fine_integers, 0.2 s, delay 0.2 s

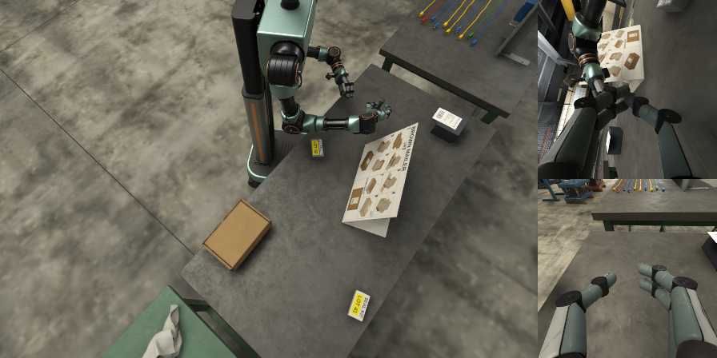R 496 -27 928, 31 82 -49, 94 -35 0, 29, tips 0 -24 145, 12 22 147, -12 23 147. L 343 23 917, 45 -88 -16, -26 4 -96, 0, tips 0 4 145, 12 -4 146, -12 -5 146. Base. Camera 231 -983 2093, -14 38 -91, 98 21 -6
49583,-2714,92793,-18931,-13125,-11135,2925,0,-2372,14547,1152,2211,14696,-1151,2315,14653,34256,2322,91709,-7711,21391,-19246,0,0,425,14484,1152,-447,14617,-1151,-461,14631,0,0,0

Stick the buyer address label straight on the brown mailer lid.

49544,-2830,92813,-18916,-13110,-11150,2950,0,-2324,14537,1152,2223,14690,-1152,2278,14643,34222,2208,91724,-7709,21401,-19223,54,0,234,14371,1152,-273,14558,-1151,-371,14638,3319,6454,456
